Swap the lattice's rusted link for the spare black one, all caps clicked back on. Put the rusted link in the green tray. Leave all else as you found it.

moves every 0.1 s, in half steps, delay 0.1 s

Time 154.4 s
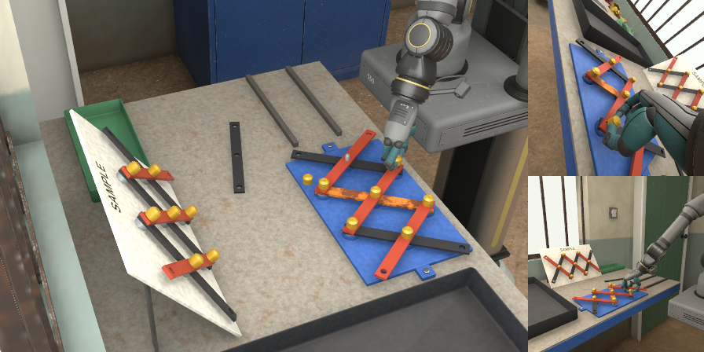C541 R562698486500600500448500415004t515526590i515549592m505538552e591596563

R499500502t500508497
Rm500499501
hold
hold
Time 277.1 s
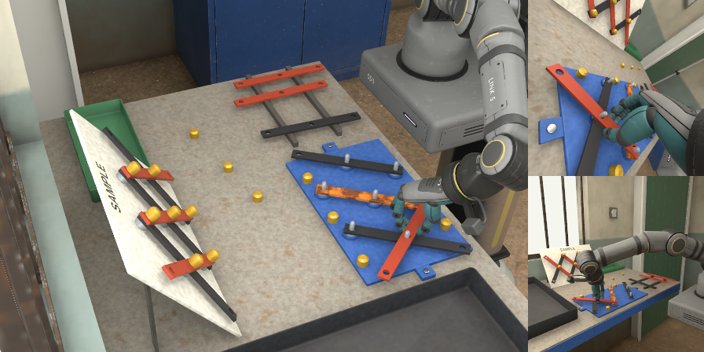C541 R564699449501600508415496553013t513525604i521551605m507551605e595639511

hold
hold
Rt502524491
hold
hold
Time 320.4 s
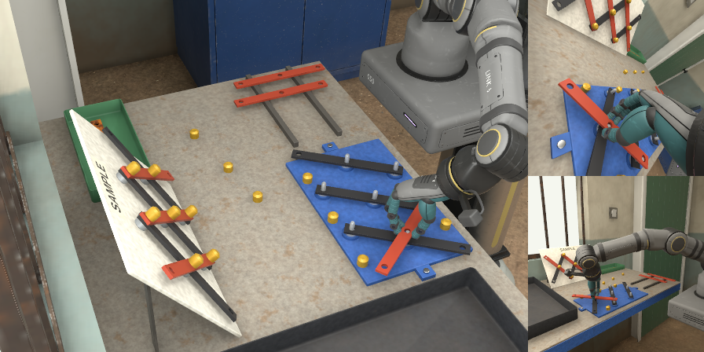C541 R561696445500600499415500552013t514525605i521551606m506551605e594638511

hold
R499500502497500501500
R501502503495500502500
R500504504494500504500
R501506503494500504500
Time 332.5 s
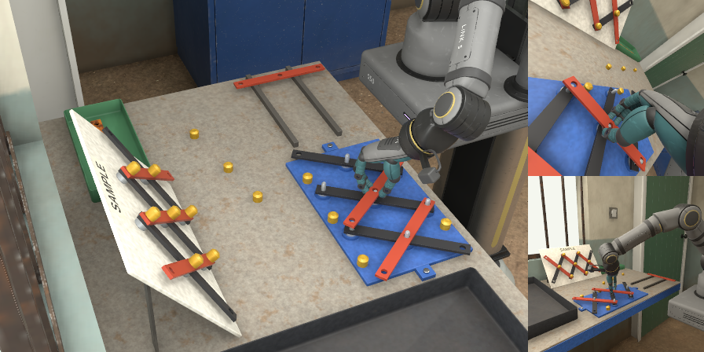C541 R551696468501600503413500550013t514525604i520551605m505551605e593616525

hold
R499506502
R499506502
R499506502
R499506502
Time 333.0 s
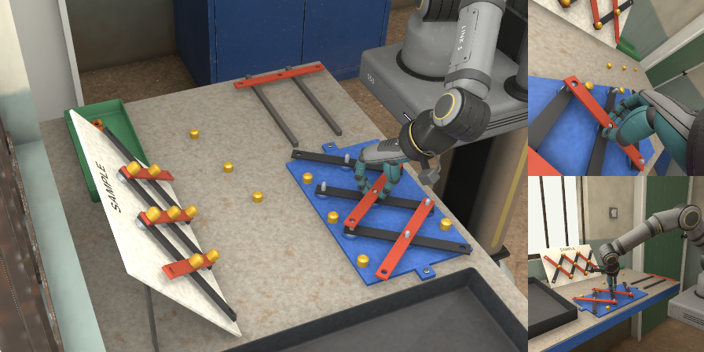C541 R551697468501600503413500550013t514525604i520551605m505551605e593616525

hold
hold
hold
hold
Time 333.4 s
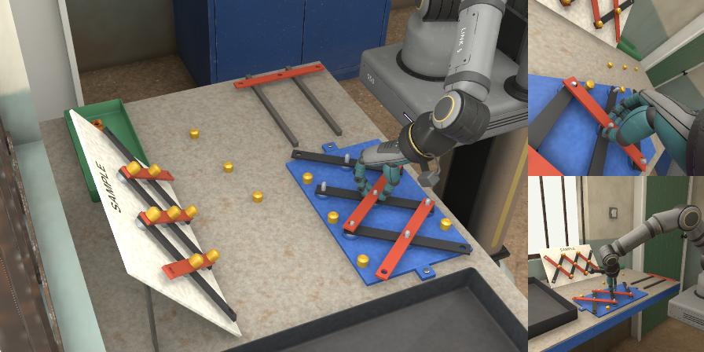C541 R551698468501600502413500550013t514525604i520551605m505551605e593617524

hold
Rt501510497i499494498m500495498
Rt499500500i500499500m500499500
Rt500499500i500501500m500501500
Rt500499500i500502500m500502500
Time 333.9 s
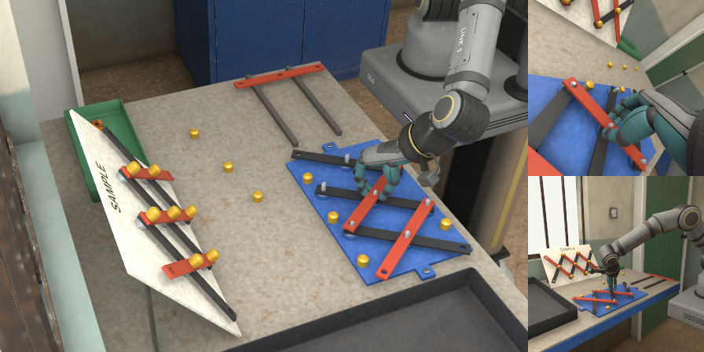C541 R551698468501600502413500550016t514523605i520552605m505552606e593617524

Rt500498500i500502500m500502500
Rt500497500i500503500m500503500
Rt500492500i500507500m500508500
Rt499491500i500507500
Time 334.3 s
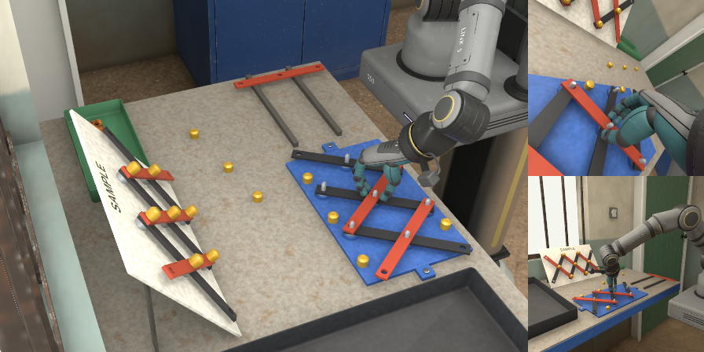C541 R551698468501600503413500550023t514521604i520556605m505556606e593617524

Rt499492500i500506500
Ri500504500
hold
Rt500502500i500502500
R497490501
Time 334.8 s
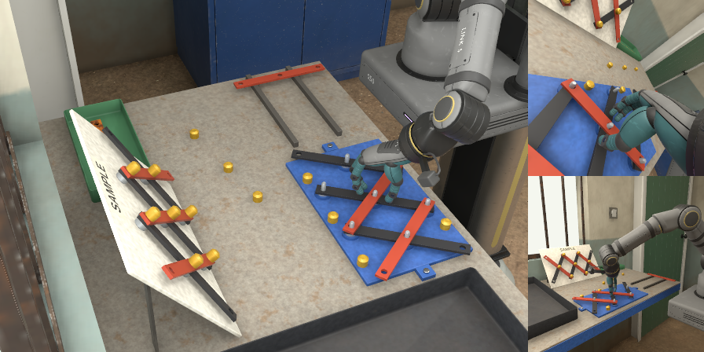C541 R551698468501600503413500550035t513513604i520562605m505561606e593617524

R497472501t500503500
R492462516500504500500t500508499i500497500m500497499
R481464544500510500500t500502500i500499500m500501500
R467474577500516500500i500499500m500501500
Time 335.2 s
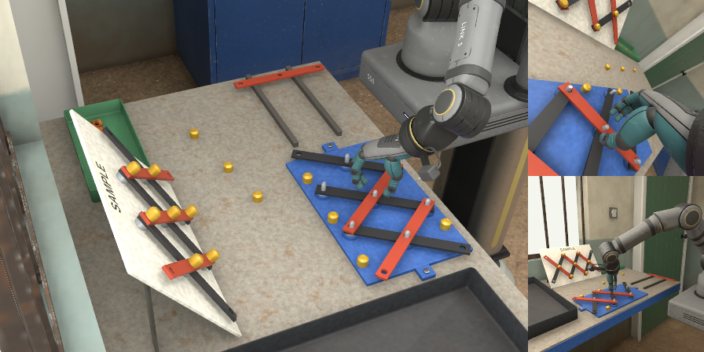C541 R551694469501600503414500551029t513519604i520561605m505560605e593615526

R456486605498522499500
R447492623499526502500
R445496633499526502500t500499500
R443498637500528500500
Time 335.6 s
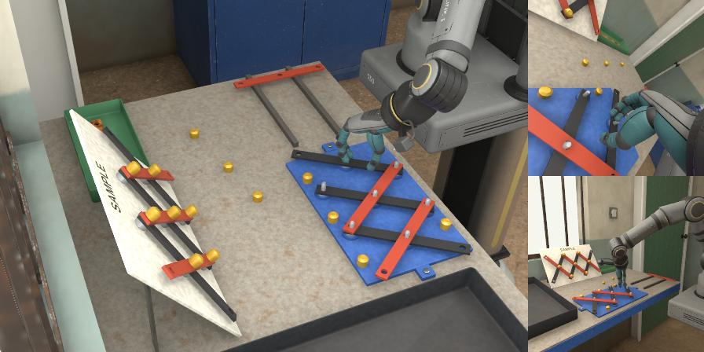C541 R544692486501600502421500561031t513518604i520561605m505562605e592607535

R442500639500528500500
R442500639500528500500
R442500639500528500500
R444498640500528500500
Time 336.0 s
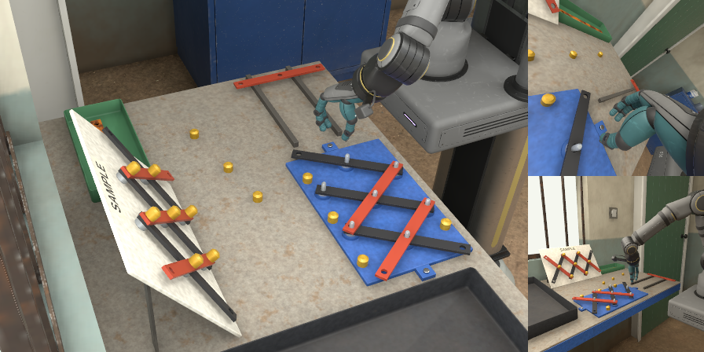C541 R535692507501600501430500572032t513517604i520561605m505562605e589602545

R442498639500528500500
R443500637500528500500
R443500637502528501500
R445500638502528501500
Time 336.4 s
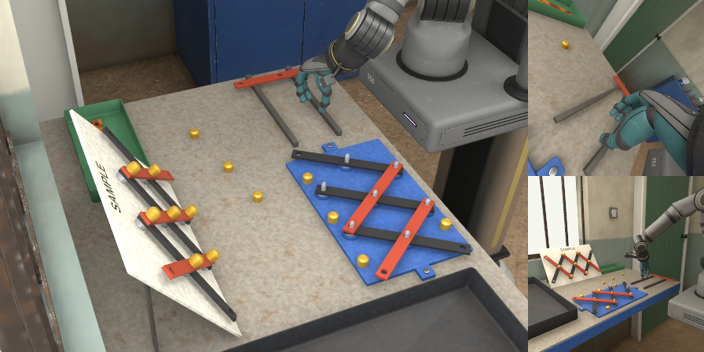C541 R527692527501600500442500581032t513517604i520561605m505562605e587599554

R445500638501526503500
R445500638499526502500
R444500635499526502500
R450512618500524500500
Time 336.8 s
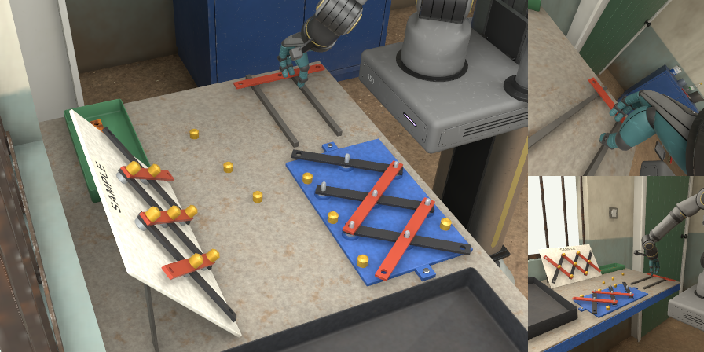C541 R519692548500600500453500588032t513517604i520561605m505562605e585597560

R464532589502520501500e480508473
R478548556502516501500
R489552528
R494542513
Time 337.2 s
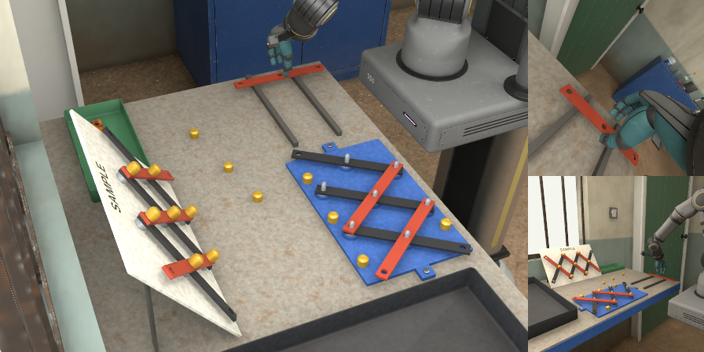C541 R514697559500600500462500592032t513517604i520561605m505562605e582599556

hold
hold
hold
hold
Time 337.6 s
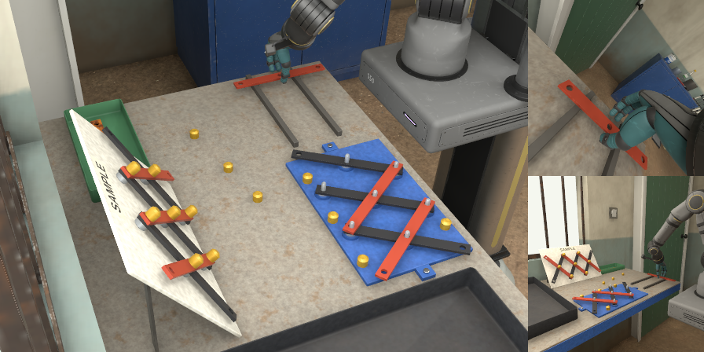C541 R514701560500600501463499593032t513517604i520561605m505562605e581600553

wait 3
R498500499
hold
hold
R500500500
R500500500
hold
hold
R500502500498500499500t500505500i500495500m500495500
hold
R501502498498498499500m500495500
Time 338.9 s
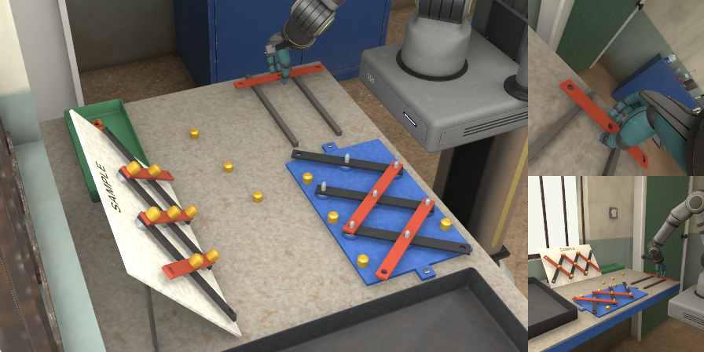C541 R514701559500600500463500593025t513520604i520558605m505558605e581600553

Rt500504500i500495500m500495500
R500500500t500504500i500495500m500495500
Rt500504500i500495500m500495500
Rt500504500i500495500m500494500
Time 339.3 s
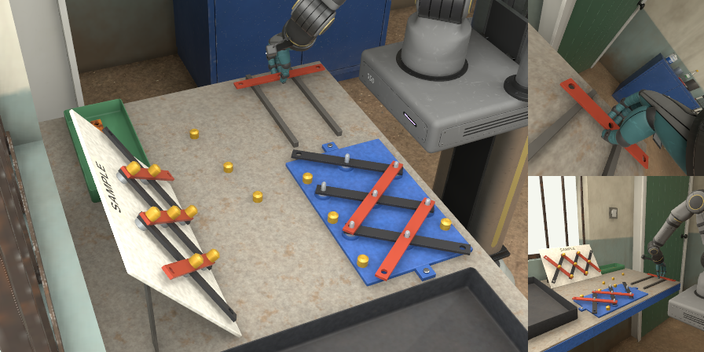C541 R514701559500600500462500592017t513524605i520553605m505553606e581600553

Rt500504499i500498499m500498499
Rt501513496i499495498m500495497
Rt502521492i498492496m500492495
Rt502521492i498491497m499491496
Rt502521493i499489497m499489496
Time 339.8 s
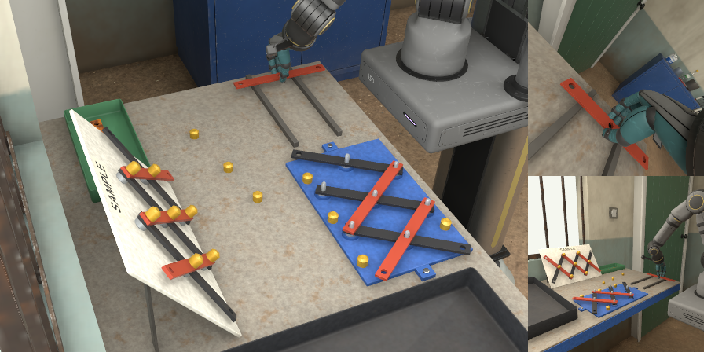C541 R514701559500600500462500592013t513526604i519552605m506552605e581600553

Ri499489497
Rm500489495
Rt503520492
hold
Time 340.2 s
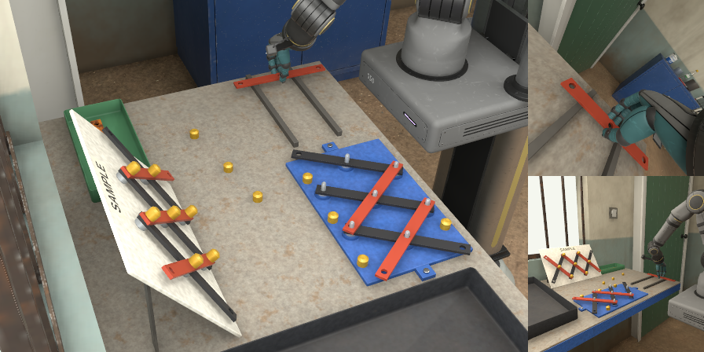C541 R514701559500600500462500592013t513525604i520552605m506551605e581600553

hold
Rt501521492
hold
Rt500521492
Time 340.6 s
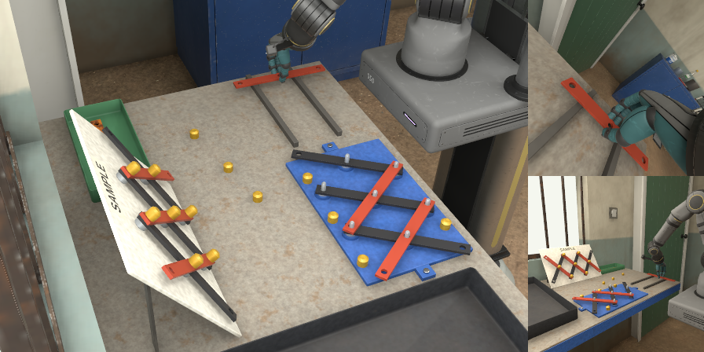C541 R514701559500600500462500592013t514525604i520552605m506551605e581600553

hold
hold
hold
hold
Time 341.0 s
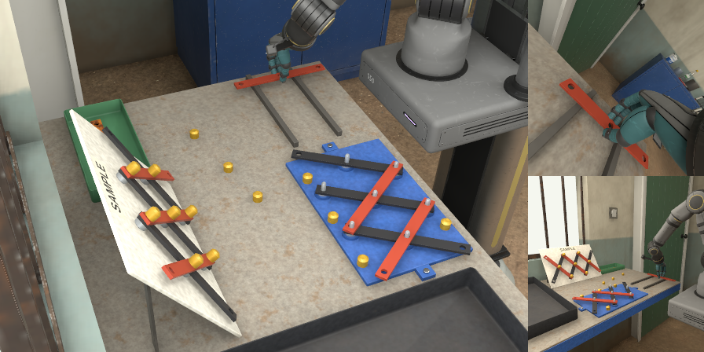C541 R514701559500600500462500592013t512526604i520552605m506552605e581600553

R499484502
R500468500
R503448490500494500500
R510440474500486500500
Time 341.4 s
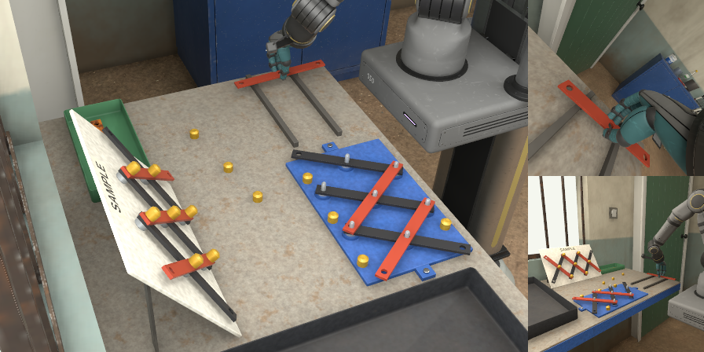C541 R514698559500600500462500592013t512526604i520551605m506552605e582599556

R522448444500478500500
R535466413500472500500
R545484388500470500500
R551494376500468500500
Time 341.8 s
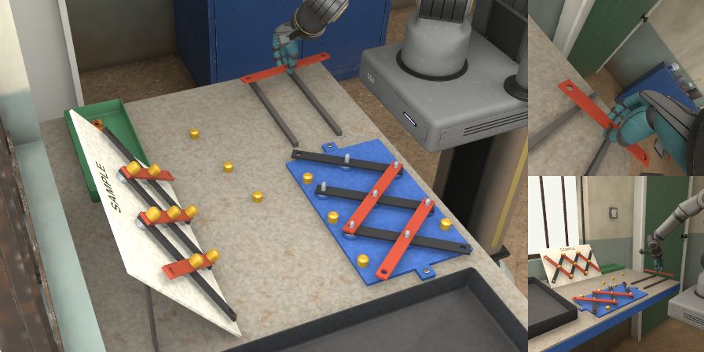C541 R519691549500600500450500587013t512526604i520551605m506552605e586597562

R553498370500468500500
R554498369498466499500
R554498369498466499500
R554498369498466499500
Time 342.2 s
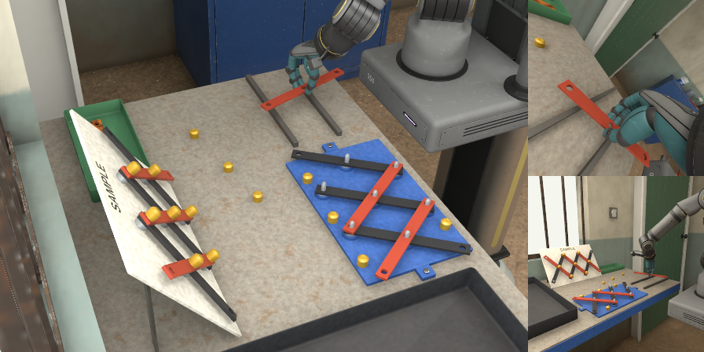C541 R526691529500600500436500577013t512526604i520551605m506552605e588598557

R554498369500466500500
R554498369500466500500
R553500375498466499500
R550500382498468499500
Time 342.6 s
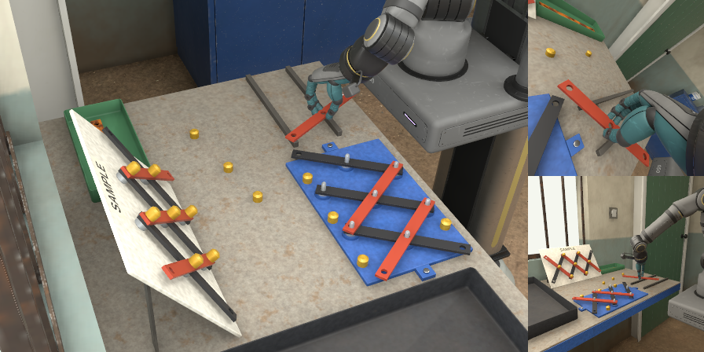C541 R535691509500600500423500564013t512526604i520551605m506552605e590600550

R543500396498474499500
R536500411498480499500
R528502433498486499500
R520506454
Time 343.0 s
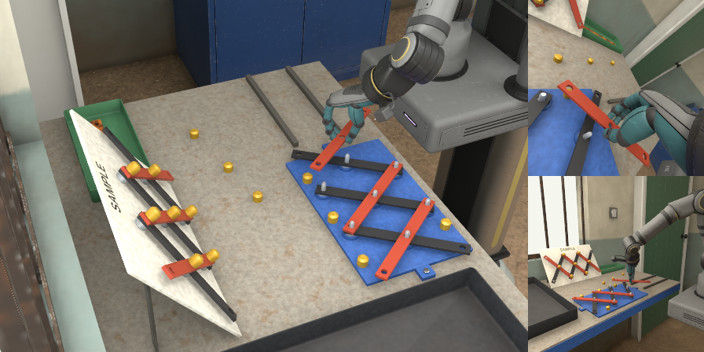C541 R541691494500600500416500555013t512526604i520551605m506552605e591603543

R510508474
hold
R499502497500500500500
hold
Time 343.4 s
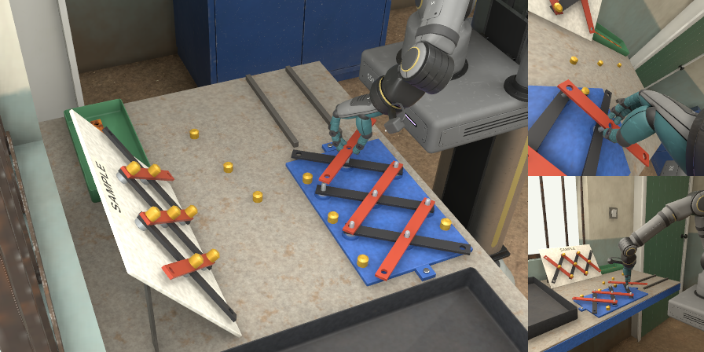C541 R542692490500600500415500553013t512526604i520551605m506552605e592604541

hold
hold
hold
hold
R498496504
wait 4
R497504501500502500500
R497510501499504502500
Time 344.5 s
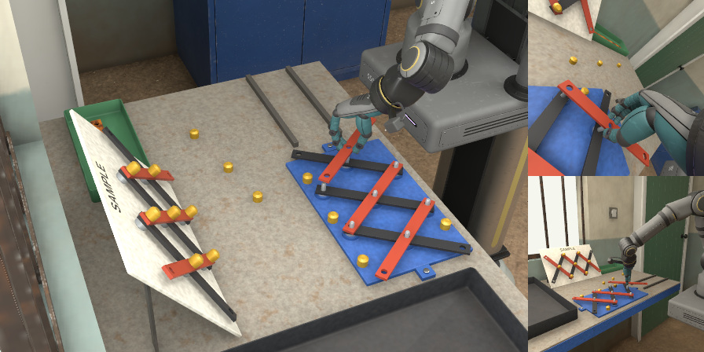C541 R542692491500600500415500553013t512526604i520551605m506552605e592604541

R497514501497506501500
R497512501
R499508502
R499504502500502500500
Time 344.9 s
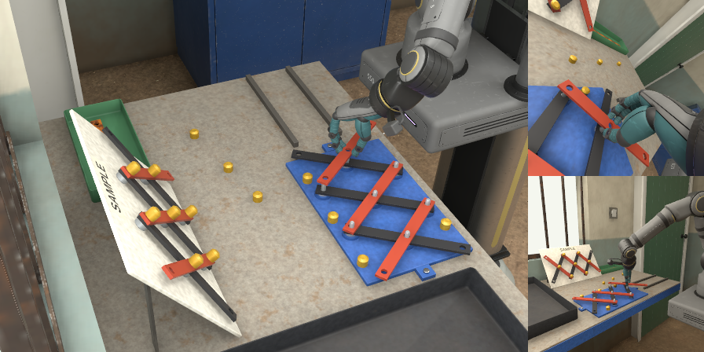C541 R542694491500600499417500555013t512526604i520551605m506552605e591604540

R499504502e507504495
R499506502
R497508501
R499508502
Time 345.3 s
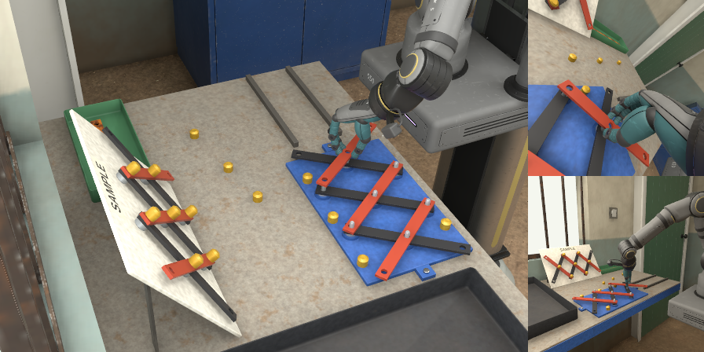C541 R542695491499600499417500556013t512526604i520551605m506552605e592605539

R497506501
hold
hold
hold
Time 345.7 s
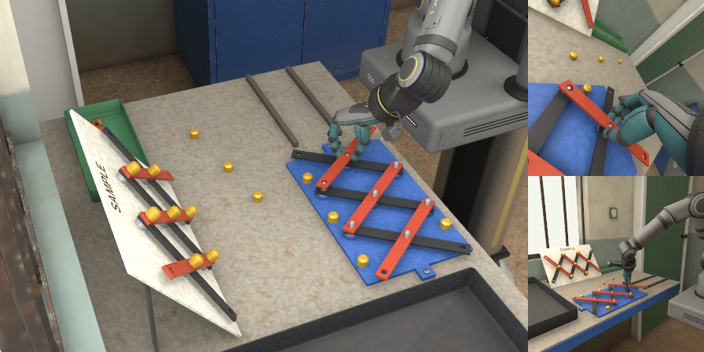C541 R542696491499600499417500556013t512526604i520551605m506552605e592605538

R499498502
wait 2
R499500502501500498500
R499502502504500497500
R497506501
R497506501506500496500
R497506501506500496500
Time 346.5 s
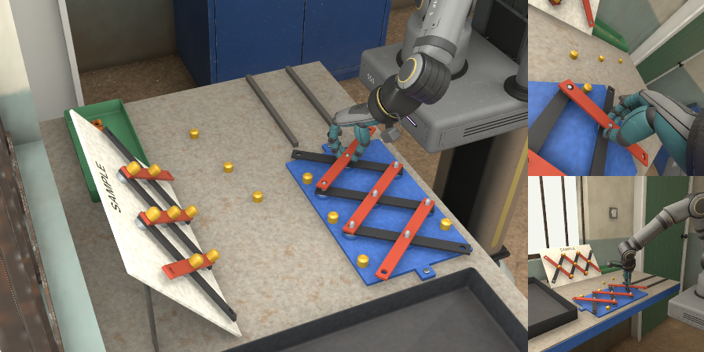C541 R542697491500600501417500556013t512526604i520551605m506552605e592606537

R497506501506500496500
hold
hold
R500500500
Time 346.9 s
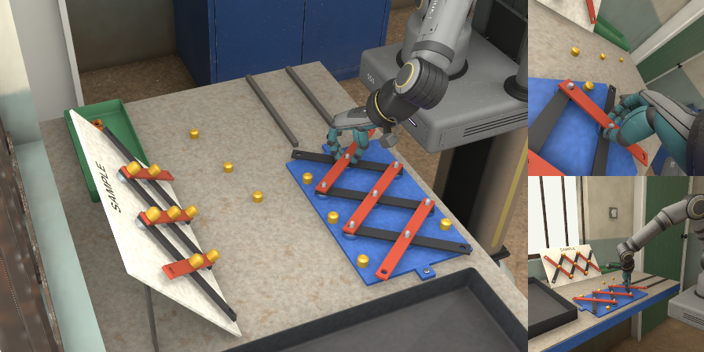C541 R542698491502600504417500556013t512526604i520551605m506552605e592607536

hold
hold
Rt503516495i499492498m499492497
Rt501505499i500497499m500497499
Rt500499500i500501500m500501500
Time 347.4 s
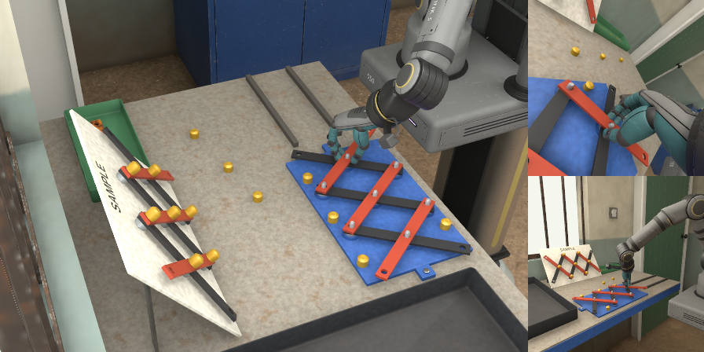C541 R542698491502600504417500556014t513525604i521552605m506552606e592607536

Rt499499500m500501500
Rt500499500i500502500m500502500
Rt500498500i500503500m500502500
Rt500495500i500507500m500506500
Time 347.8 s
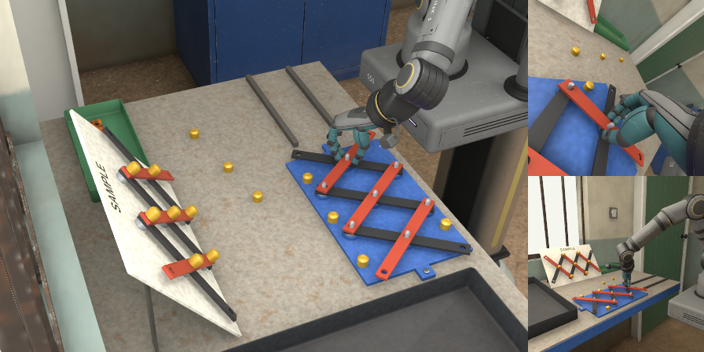C541 R542698491502600504417500556018t512523604i520553605m506554606e592607536

Rt500491500i500511500m500507500
Rt501491500i499511500
Rt501493500i499508500m499503500
Rt501499500i499505500
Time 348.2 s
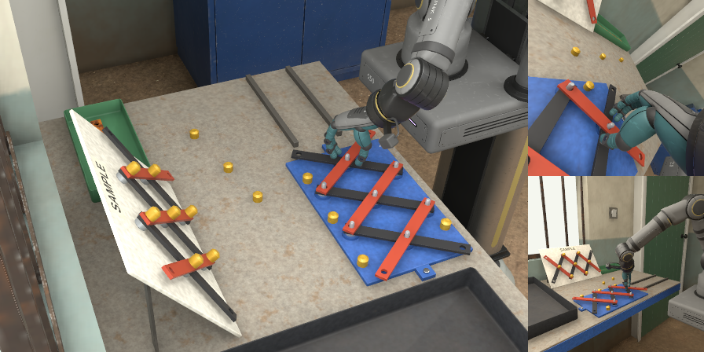C541 R542698491502600504417500556035t513514604i520564605m506561606e592607536

Rt500502500
Rt500503500i500501500
R498488504i500499500
R498474504t500503500i500501500m500499499
R499460502t501513498i500494500m500494498
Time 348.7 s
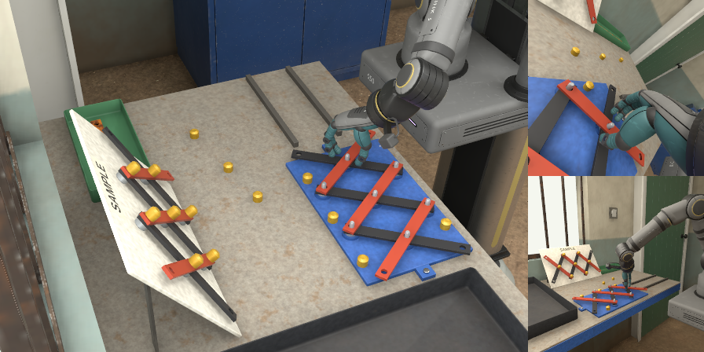C541 R542697491502600504417500556034t513517604i519565605m505561605e592606536

R497454501t502522494i500489498m500490496
R497464501t500497500i501497500m500502500
Rt499490502
R499490502m500507502
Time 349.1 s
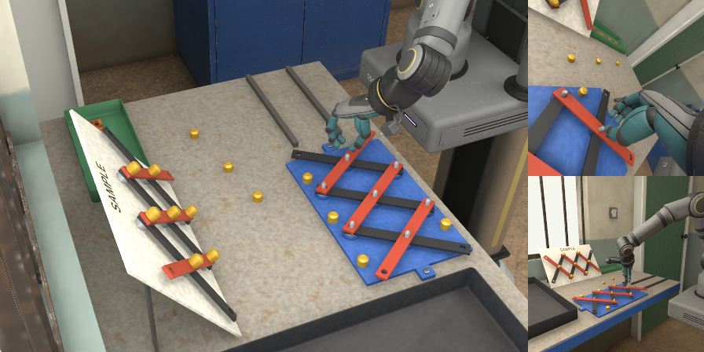C541 R542691491502600504417500556024t513523604i520560605m505559604e592605539

hold
hold
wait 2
Rt500497500i499504501m500497499
Rt500488501i497513502m499486490
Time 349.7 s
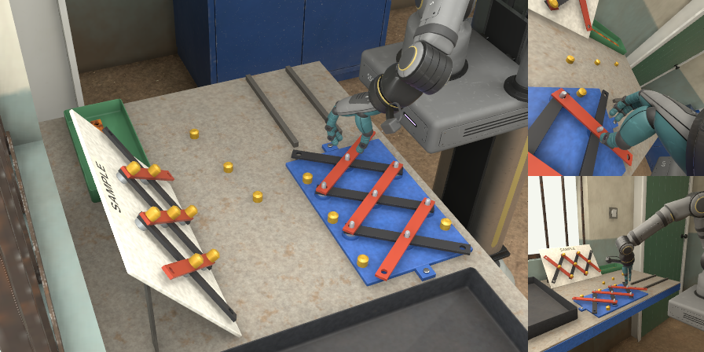C541 R542690491502600504417500556032t513517605i520562605m505561605e592605539

Rt500479500i496522500m499476473
Rt500476499i495522498m500480465
Rt500482498i495515497m501490470
Rm501498483
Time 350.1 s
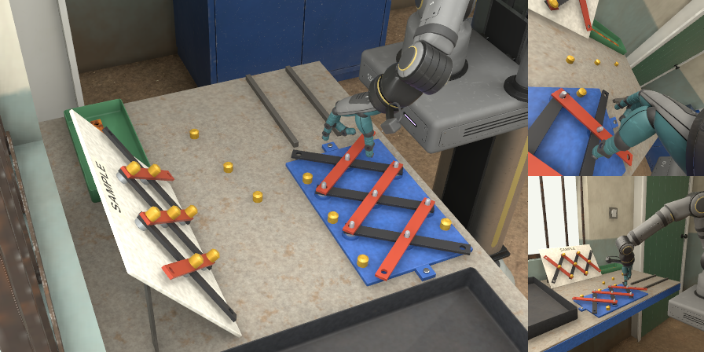C541 R542690491502600504417500556056t513493604i515587605m505537570e592605539

hold
Rm500500497
R495500502500498500500t500506501i500497501
R481500502500486500500t500510499i499492501
R464500501498474499500t500513494i500488495
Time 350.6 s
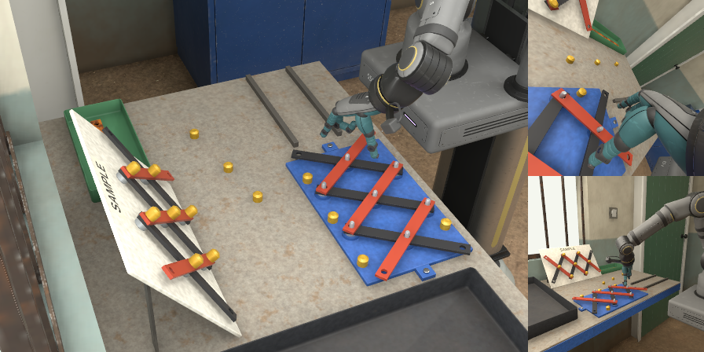C541 R542691491502600504417500555056t513493604i513587605m505537562e592605539

R446500501498460499500t500513488i500489491
R437502501498452499500t500511488i500492488
R433502501498448499500t500511492i500492489
R431502500498448499500t501511496i501490494
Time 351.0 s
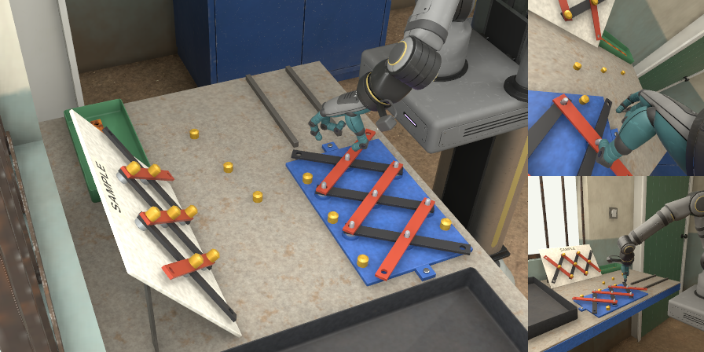C541 R535691491502600504408500538032t513509593i513572596m505537562e590603542

R431502500497448501500i501490497
R431502500497448501500i501494499
R430502502497448501500i500496500
R430502502498446499500t500499500
